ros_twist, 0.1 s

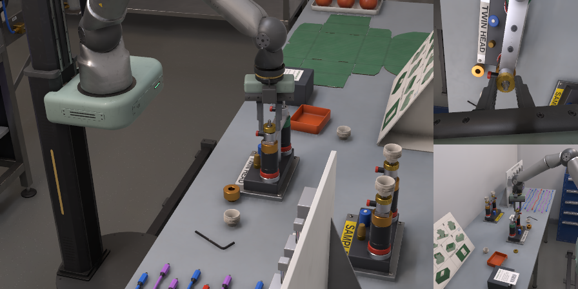R 565 -208 189, 0 0 -100, 97 25 0, 28. Base. Camera 940 -1644 999, -29 82 -50, 95 31 -4

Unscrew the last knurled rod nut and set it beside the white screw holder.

twist: {linear: {x: -0.007, y: 0.003, z: 0.001}, angular: {x: -0.01, y: 0.00, z: 0.99}}
gripper: {position: 0.000}
cmd_vel: {linear: {x: 0.000, y: 0.000}, angular: {z: 0.00}}
